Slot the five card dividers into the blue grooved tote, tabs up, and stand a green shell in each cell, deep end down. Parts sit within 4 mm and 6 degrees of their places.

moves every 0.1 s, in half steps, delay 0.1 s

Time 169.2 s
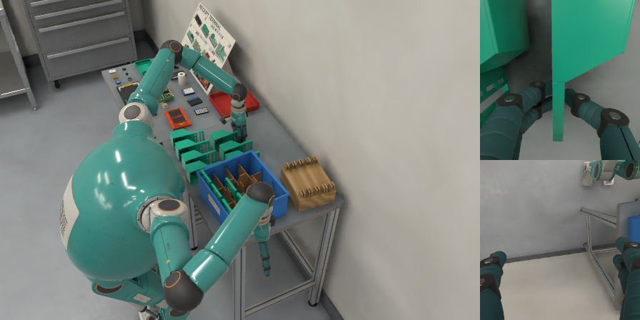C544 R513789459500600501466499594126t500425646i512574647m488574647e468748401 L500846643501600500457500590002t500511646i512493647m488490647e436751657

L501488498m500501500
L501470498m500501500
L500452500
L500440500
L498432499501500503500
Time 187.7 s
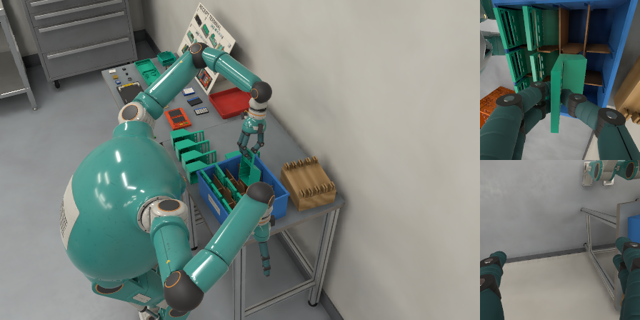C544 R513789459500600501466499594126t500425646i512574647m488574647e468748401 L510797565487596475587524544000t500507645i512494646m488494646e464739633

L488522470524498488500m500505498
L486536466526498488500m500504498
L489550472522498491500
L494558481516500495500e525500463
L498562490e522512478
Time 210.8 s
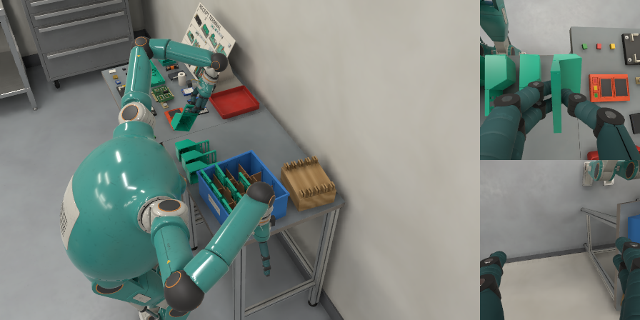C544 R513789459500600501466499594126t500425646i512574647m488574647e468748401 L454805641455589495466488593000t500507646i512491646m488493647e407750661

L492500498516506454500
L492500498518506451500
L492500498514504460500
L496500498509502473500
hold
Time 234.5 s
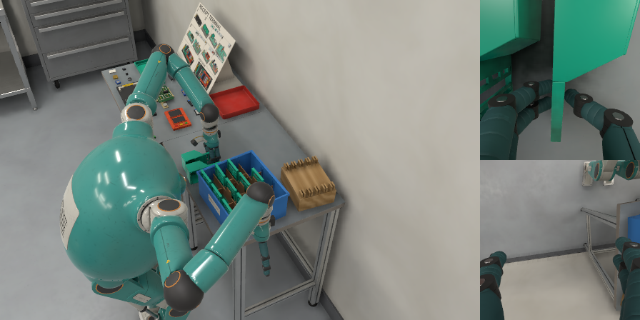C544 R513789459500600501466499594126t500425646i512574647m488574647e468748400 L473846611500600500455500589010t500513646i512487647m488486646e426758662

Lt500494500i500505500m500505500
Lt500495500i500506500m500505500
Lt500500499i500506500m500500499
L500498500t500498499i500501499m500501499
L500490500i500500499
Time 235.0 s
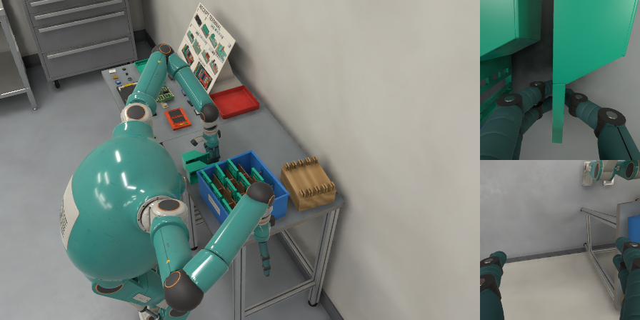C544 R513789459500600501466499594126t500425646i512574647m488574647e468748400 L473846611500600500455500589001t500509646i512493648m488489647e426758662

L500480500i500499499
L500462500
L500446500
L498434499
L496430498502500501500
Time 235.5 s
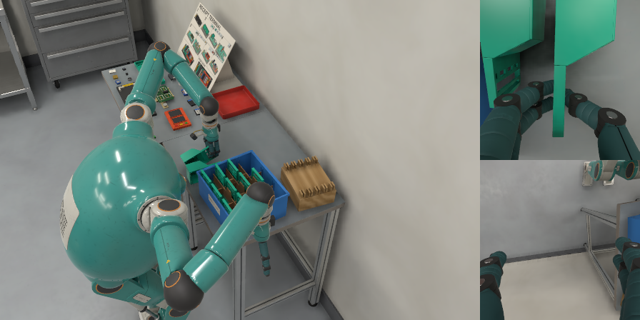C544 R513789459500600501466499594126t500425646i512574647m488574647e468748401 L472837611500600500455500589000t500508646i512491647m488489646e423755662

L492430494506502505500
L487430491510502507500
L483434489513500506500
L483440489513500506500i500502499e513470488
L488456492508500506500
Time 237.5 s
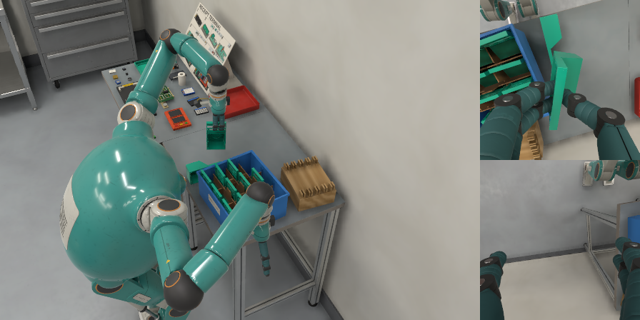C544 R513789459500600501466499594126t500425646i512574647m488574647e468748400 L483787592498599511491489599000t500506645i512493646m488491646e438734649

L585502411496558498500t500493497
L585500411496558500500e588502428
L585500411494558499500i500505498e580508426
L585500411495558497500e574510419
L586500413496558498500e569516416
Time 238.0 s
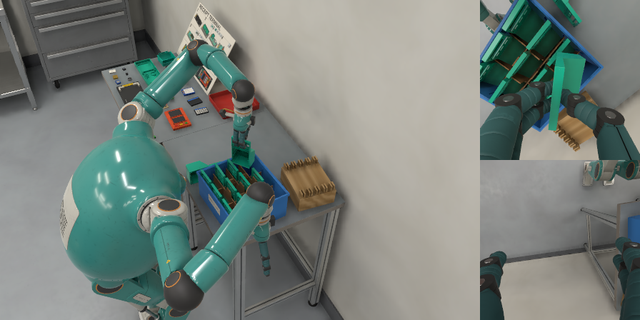C544 R513789459500600501466499594126t500425646i512574647m488574647e468748401 L506787567502600507543492590000t500505645i512493646m488492646e464734630

L583500414496556500500e562518412
L574502423496550500500e551518416
L564502436496542498500
L544502457498530499500
L525504477498518499500
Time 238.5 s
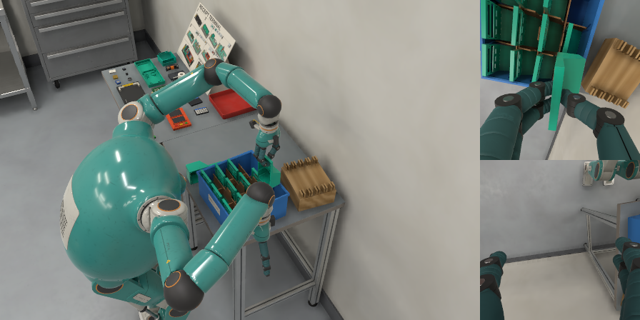C544 R513789459500600501466499594126t500425646i512574647m488574647e468748400 L526788546504600504579495561000t500505645i512493646m488492646e479739607

L512504490t500495498
Lt500496498i500504499m500503499
hold
hold
L501512503497504501500
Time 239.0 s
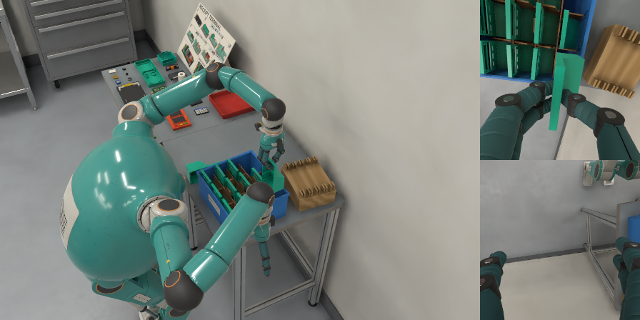C544 R513789459500600501466499594126t500425646i512574647m488574647e468748400 L528788544504600503582495557000t500506645i512493646m488492646e481741603

L502526505496506504500
L502534505497504505500
L501536503
L497536501
L499532502e502508505
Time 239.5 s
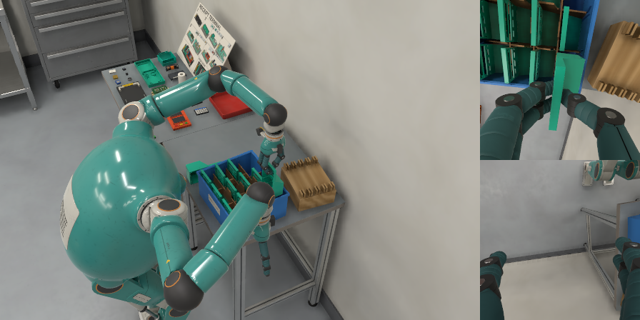C544 R513789459500600501466499594126t500425646i512574647m488574647e468748400 L528796545502600501584498555000t500506645i512493646m488492646e482745605

L504526500
L510518498
L511516496
L509520496
L502532496
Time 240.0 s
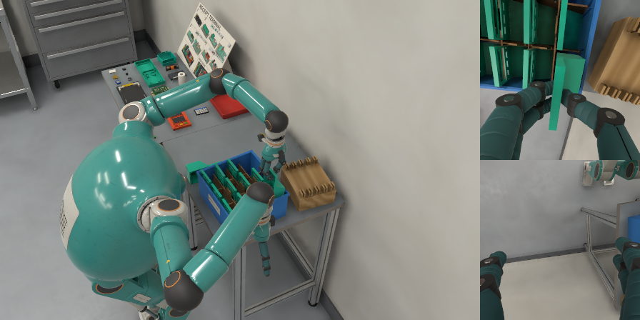C544 R513789459500600501466499594126t500425646i512574647m488574647e468748400 L530802545502600501584498555000t500506645i512493646m488492646e483748605

L498544499
L497558501
L497564501
L498560499e504524506
L500548500
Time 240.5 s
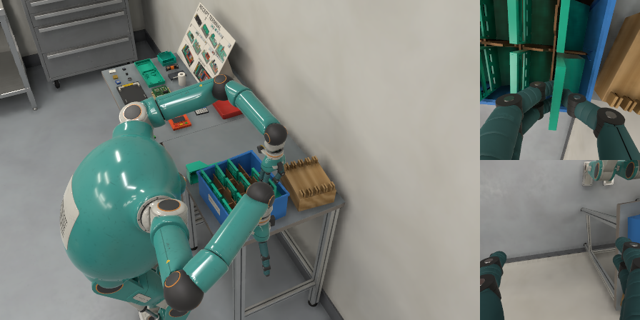C544 R513789459500600501466499594126t500425646i512574647m488574647e468748400 L529816545502600501584498555000t500506645i512494646m488491646e485755606

L500536500
L498526499
L500514500
L500508500
hold
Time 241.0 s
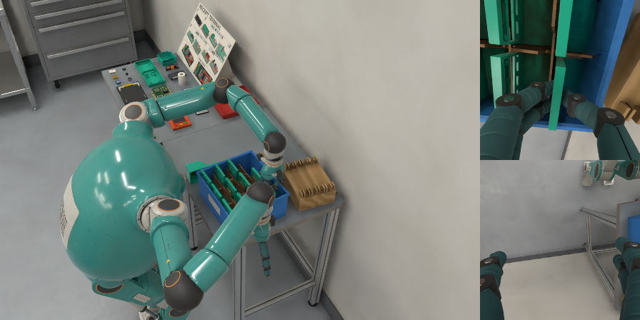C544 R513789459500600501466499594126t500425646i512574647m488574647e468748400 L529824545502600501584498555000t500506645i512494646m488491646e486759607

hold
Lt500497499i500503499m500502499
Lt500499500i500501500m500501500
Lt500501500i500499500m500499500
Lt500502500i500498500m500497500
Lt500503500i500496500m500496500
Lt500504500i500495500m500495500
Lt500510500i500490500m500492500
Lt500510500m500495501
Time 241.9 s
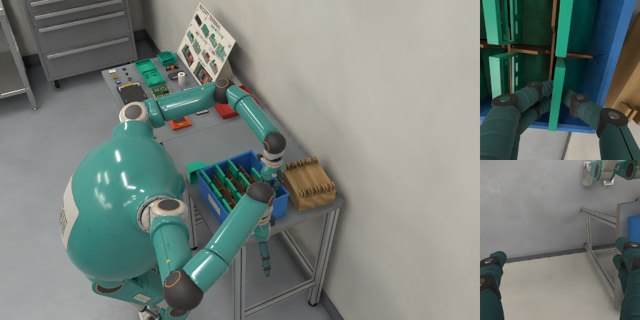C544 R513789459500600501466499594126t500425646i512574647m488574647e468748400 L529824545502600501584498555004t500510645i512490646m488487646e486759607

Lm500496501
Li500497501
hold
L500494500
L498484499
L495468497
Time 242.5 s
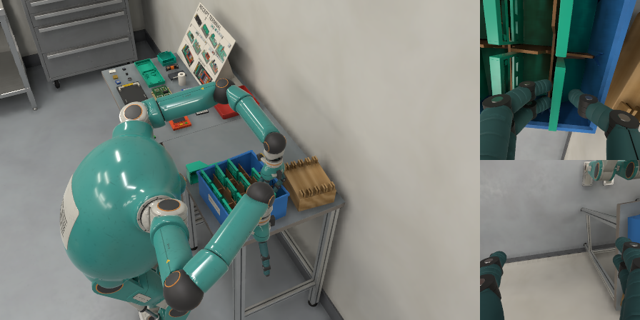C544 R513789459500600501466499594126t500425646i512574647m488574647e468748400 L529824545502600501584498555019t500519645i512482647m488483647e486759607

L491454496
L487446503500494500500
L477448515499484502500e485466521
L455466540498466504500e474470552
L433488567497448505500e456476583
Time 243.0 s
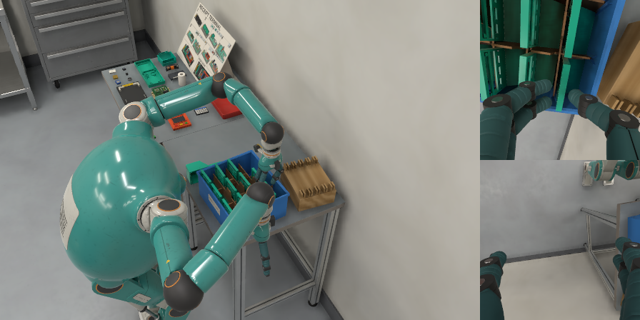C544 R513789459500600501466499594126t500425646i512574647m488574647e468748400 L526812545502600501581498559019t500519645i512482647m488483647e484752609

L419498585495434506500
L410500594495426506500
L407498596493424505500
L407502596493424505500e394488608
L407500596494422504500e379486598
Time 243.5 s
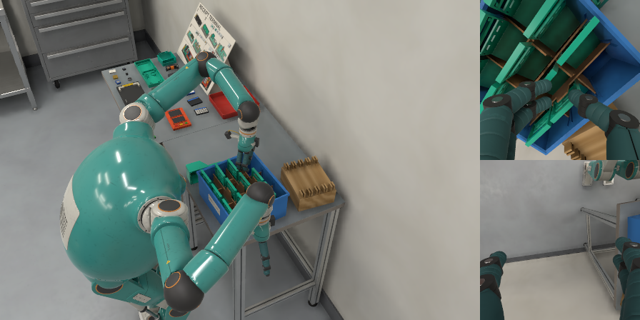C544 R513789459500600501466499594126t500425646i512574647m488574647e468749401 L505810567499600494533506594019t500519645i512482647m488483647e466748636

L407504592492424503500e367494587
L415520585493432501500
L427536573496442500500
L454562546497462501500
L478578522497480501500
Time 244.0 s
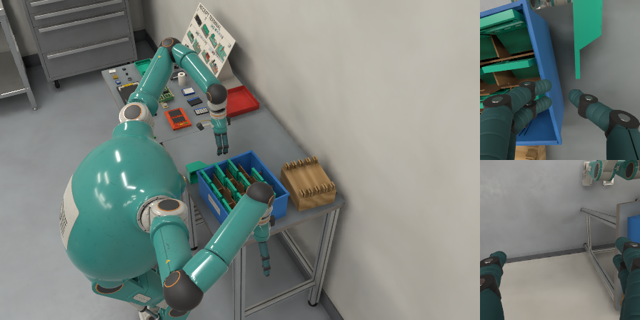C544 R513789459500600501466499594126t500425646i512574647m488574647e468748400 L482814591505599487469514594019t500519645i512482647m488483647e432748658

L492566507
L498542504
L500520500
hold
L500500500
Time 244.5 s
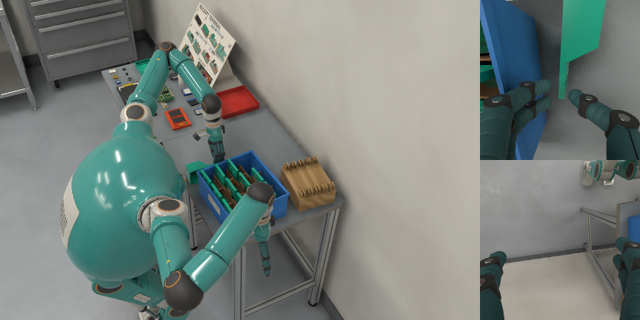C544 R513789459500600501466499594126t500425646i512574647m488574647e468748400 L479829594506599486461515591019t500519645i512482647m488483647e430754660

hold
L500504500
L500518500
L501536498e515508496
L498552499
L500560500
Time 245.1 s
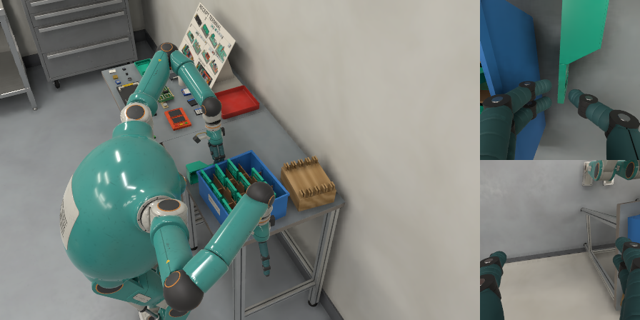C544 R513789459500600501466499594126t500425646i512574647m488574647e468748400 L479833594506599486461515591019t500519645i512482647m488483647e431756660

L499554502
L499542502
L499528502
L497518501
hold
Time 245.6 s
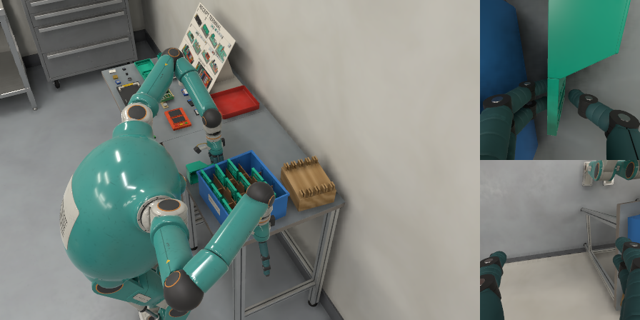C544 R513789459500600501466499594126t500425646i512574647m488574647e468748400 L478845594506599486461515591019t500519645i512482647m488483647e435761660

hold
hold
Lt500495500i500506500m500505500
hold
Li500506500m500505500
Lt500495500i500506500m500505500
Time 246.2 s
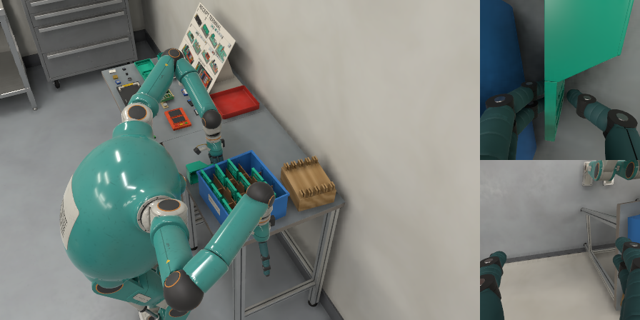C544 R513789459500600501466499594126t500425646i512574647m488574647e468748400 L478846594506599486461515591013t500516645i512485647m488485647e435762660

Lt500495500i500506500m500505500
Li500506500m500505500
Lt500495500i500506500m500506500
Lt500499499i500501499m500501499
L502496501
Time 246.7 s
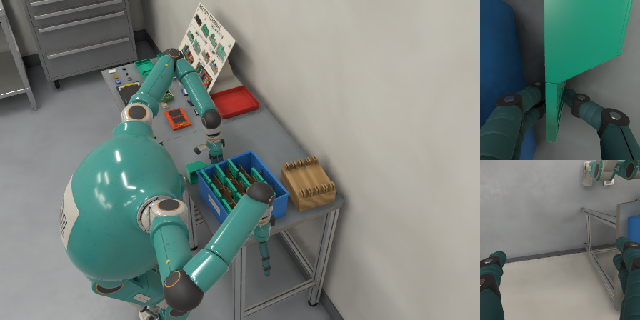C544 R513789459500600501466499594126t500425646i512574647m488574647e468748400 L478846594506599486461515591001t500510646i512493647m488491647e435762660

L502488501t500500499
L500472500
L498452499i500501500
L498438499502500501500
L498432499504500502500
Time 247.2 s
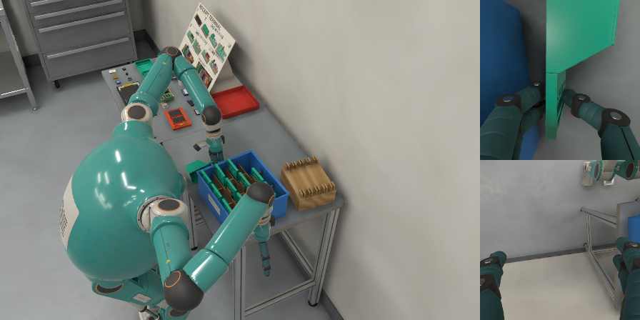C544 R513789459500600501466499594126t500425646i512574647m488574647e468748400 L478840594506599486461515591001t500510645i512492646m488491646e433759661

L495430497509500504500e501462489
L488428496518500509500e518454482
L483430494525500513500
L479434492528500512500
L483446494524500510500m500501500
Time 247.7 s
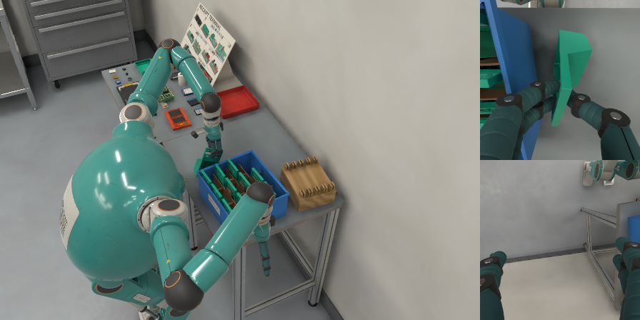C544 R513789459500600501466499594126t500425646i512574647m488574647e468748401 L476821594501600499460502592001t500510645i512493647m488491646e435749657

L490464497516500508500
L496482500
L497494501
L500498500502502501500
hold
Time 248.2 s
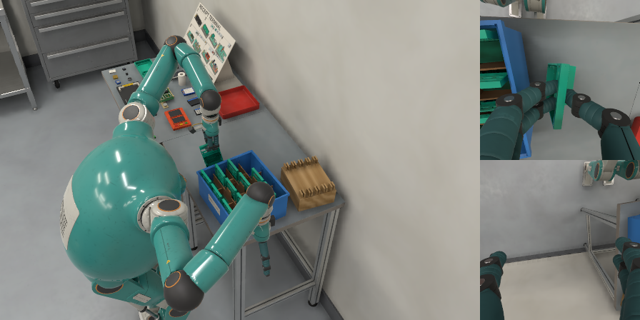C544 R513789459500600501466499594126t500425646i512574647m488574647e468748401 L473813593495599511460488591002t500511645i512493647m488491646e440743653

L501500498500500500500
L500494500t500496499i500502499m500503499
L500480500t500494498i500504498m500504498
L503458499500502500500
L505432498499504502500m500504499
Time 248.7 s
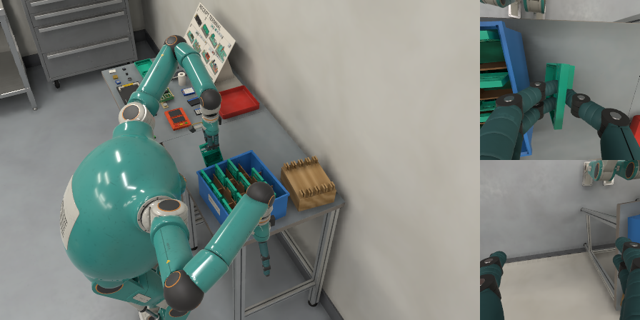C544 R513789459500600501466499594126t500425646i512574647m488574647e468748401 L473811593495599511461488591000t500510645i512493646m488491646e440743652

L512416495498514504500m500504499
L522410491496526504500e502468483
L538424488496540507500t500494497i500504498m500505498e521472477
L549448482496554507500t500495498m500504499
L557474480496562509500t500494497m500505498
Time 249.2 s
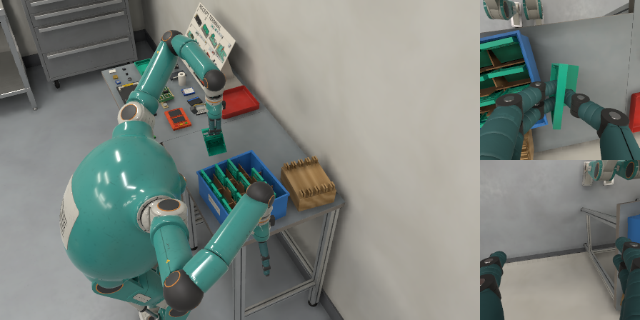C544 R513789459500600501466499594126t500425646i512574647m488574647e468748400 L478790591494599510479489597000t500509645i512494646m488492646e440736649

L558492478496564512500t500495498m500504498
L558500478498566513500t500494498m500505498
L558500478499566511500t500493497i500506498m500505498e558508460
L559502476500566509500m500506498e549496455
L559502476502566510500e543486450
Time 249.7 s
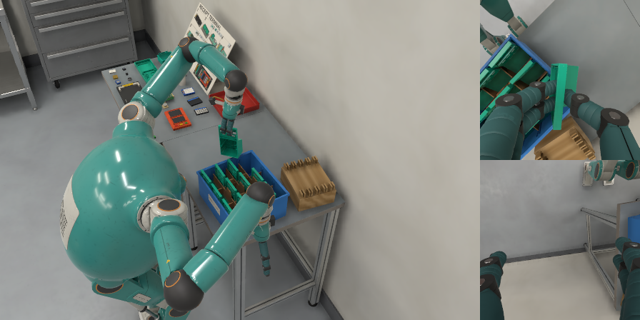C544 R513789459500600501466499594126t500425646i512574647m488574647e468748400 L493786585490599513539492592000t500509645i512493646m488492646e456738640

L554500478503562508500e534480450
L547500481504554506500e529486456
L537502485503542504500e522492466
L522504491501526503500t500494498i500505498m500505498e513494479
L512504495502514501500t500495498i500504498m500504498e504492488
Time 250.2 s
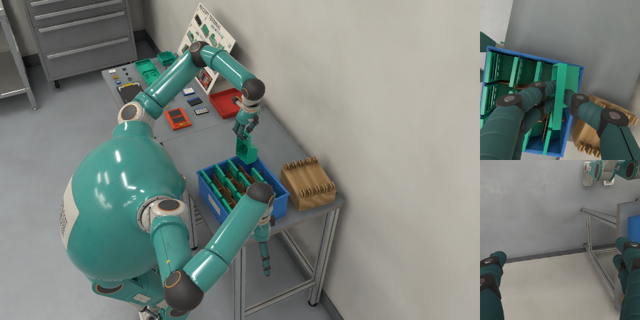C544 R513789459500600501466499594126t500425646i512574647m488574647e468748401 L507787580491597522580494560000t500509645i512494646m488493646e466735628

Le497488492
L500504500
hold
L500500500498500499500
hold
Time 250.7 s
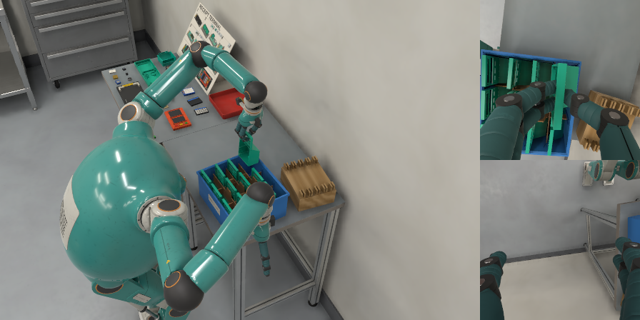C544 R513789459500600501466499594126t500425646i512574647m488574647e468748401 L508788580492597523583493555000t500509645i512493646m488492646e466733626

hold
L498500499502502496500
L498502499505504494500
L498502499506504492500
L498504499506504492500
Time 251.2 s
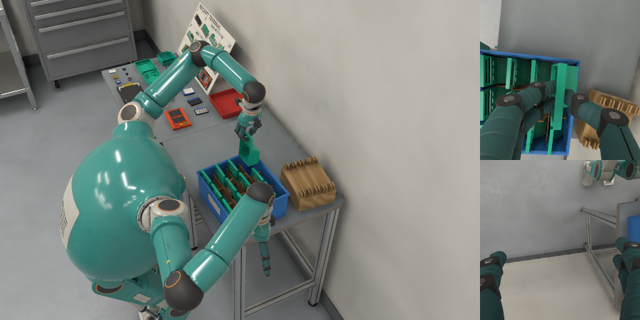C544 R513789459500600501466499594126t500425646i512574647m488574647e468748401 L508788579495597524584491553000t500509645i512493646m488492646e466733626

L498508499503502495500
L498516499
L499528497e504506500
L499534497e505506498
L501536498
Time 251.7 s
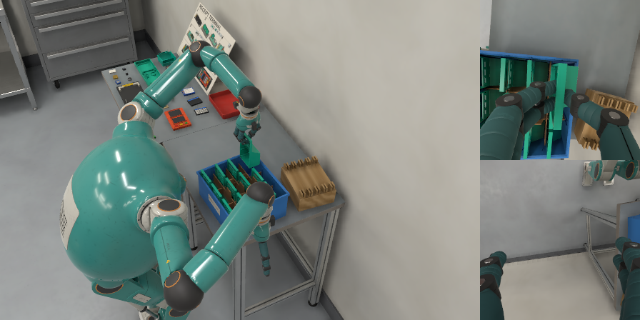C544 R513789459500600501466499594126t500425646i512574647m488574647e468748400 L508791579499596527585486552000t500509645i512493646m488492646e466733626

L500534500
L503524504
L504516509
L504516511
L500522509
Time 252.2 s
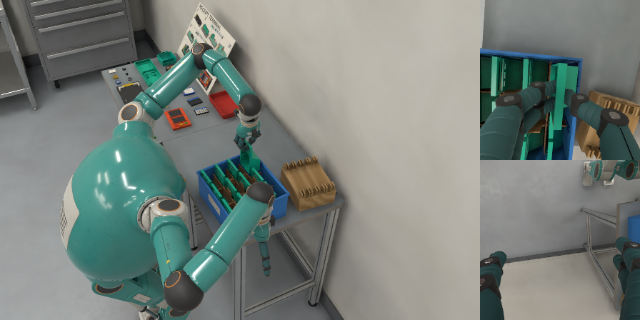C544 R513789459500600501466499594126t500425646i512574647m488574647e468748401 L508799580499596526585486552000t500509645i512493646m488492646e467736627

L498532504
L498544499
L499556497
L500564496e516522495
L499560497
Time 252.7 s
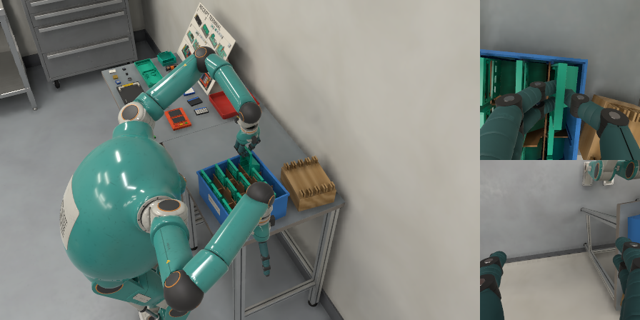C544 R513789459500600501466499594126t500425646i512574647m488574647e468748401 L508809581499596526585487552000t500509645i512493646m488492646e469741629

L500548500
L500536500i500503499
L500524500
L498516499
L500508500i500504499
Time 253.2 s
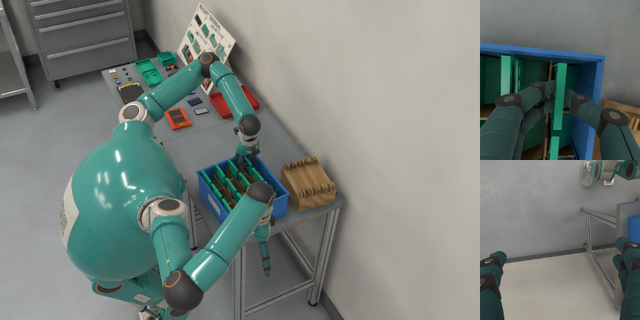C544 R513789459500600501466499594126t500425646i512574647m488574647e468748400 L508821580499596526585487551000t500509645i512493646m488493646e472746628

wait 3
L500502500t500497499i500502499m500502499
Lt500499500i500500499m500501500
Lt500502500i500498500m500498500
Lt500503500i500497500m500497500
Lt500504500i500496501m500496500
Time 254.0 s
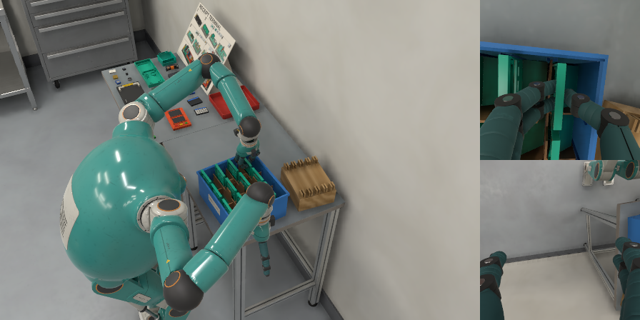C544 R513789459500600501466499594126t500425646i512574647m488574647e468748400 L508823580499596526585487551002t500511645i512492647m488491646e472747628

Lt500508500i500490500m500492500
Li500492500
Lm500494500
hold
hold
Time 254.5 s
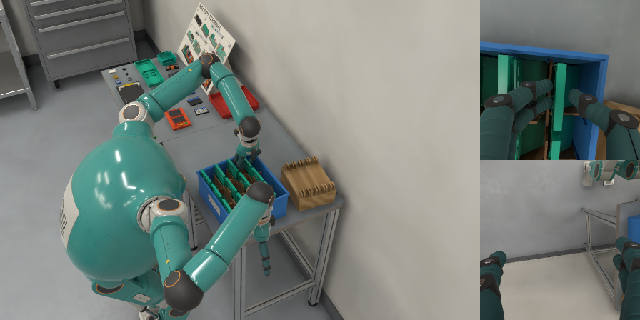C544 R513789459500600501466499594126t500425646i512574647m488574647e468748400 L508823580499596526585487551018t500519645i512483647m488483646e472747628

L500498500
L498496499
L498488499
L496476498
L495462497
L493450496
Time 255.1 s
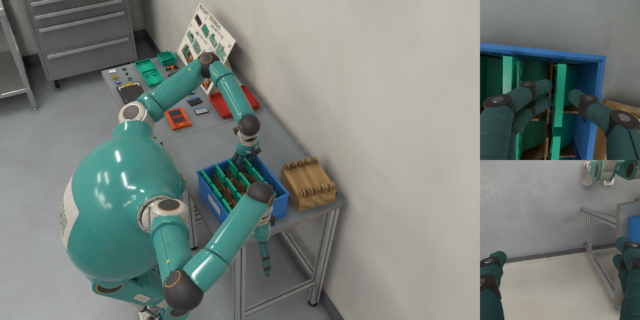C544 R513789459500600501466499594126t500425646i512574647m488574647e468748400 L508820580500596526585486551019t500519645i512483647m488482646e471746628

L493450496
L496460496e490472493
L496476498e494482495
hold
L500500500
